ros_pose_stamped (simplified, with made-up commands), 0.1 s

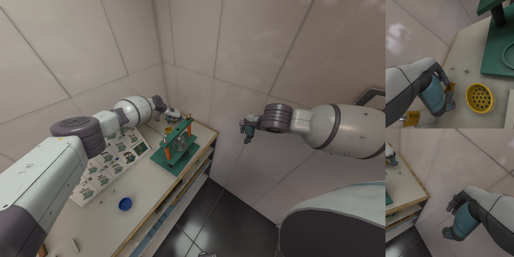R 476 -399 1033, 0 0 -100, 91 -42 0, 48, tips 21 23 153, 34 92 154, 10 92 155. L 867 -77 856, 27 2 -96, 0 100 2, 7, tips 24 -38 133, 26 -76 135, 9 -55 80. Base. Head -15 46. Camera 121 -21 1539, 67 -18 -72, -26 -97 0
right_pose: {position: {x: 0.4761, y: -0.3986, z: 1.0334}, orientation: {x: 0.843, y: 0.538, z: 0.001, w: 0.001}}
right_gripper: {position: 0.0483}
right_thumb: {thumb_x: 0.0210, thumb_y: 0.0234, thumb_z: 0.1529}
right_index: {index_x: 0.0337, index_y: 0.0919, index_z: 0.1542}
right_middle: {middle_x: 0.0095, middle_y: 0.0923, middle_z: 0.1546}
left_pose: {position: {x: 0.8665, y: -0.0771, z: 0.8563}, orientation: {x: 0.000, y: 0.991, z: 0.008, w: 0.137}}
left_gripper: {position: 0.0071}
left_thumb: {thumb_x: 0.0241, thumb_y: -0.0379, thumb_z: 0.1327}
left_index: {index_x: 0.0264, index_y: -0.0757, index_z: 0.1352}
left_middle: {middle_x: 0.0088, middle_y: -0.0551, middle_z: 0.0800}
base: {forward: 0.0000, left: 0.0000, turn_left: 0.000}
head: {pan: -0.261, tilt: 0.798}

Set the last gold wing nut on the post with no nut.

right_pose: {position: {x: 0.4759, y: -0.3986, z: 1.0335}, orientation: {x: 0.843, y: 0.538, z: 0.001, w: 0.001}}
right_gripper: {position: 0.0489}
right_thumb: {thumb_x: 0.0211, thumb_y: 0.0232, thumb_z: 0.1529}
left_pose: {position: {x: 0.8525, y: -0.0715, z: 0.8742}, orientation: {x: 0.008, y: 0.991, z: 0.003, w: 0.136}}
left_gripper: {position: 0.0000}
left_thumb: {thumb_x: 0.0242, thumb_y: -0.0407, thumb_z: 0.1316}
left_index: {index_x: 0.0266, index_y: -0.0724, index_z: 0.1337}
left_middle: {middle_x: 0.0088, middle_y: -0.0552, middle_z: 0.0799}
base: {forward: 0.0001, left: 0.0000, turn_left: 0.000}
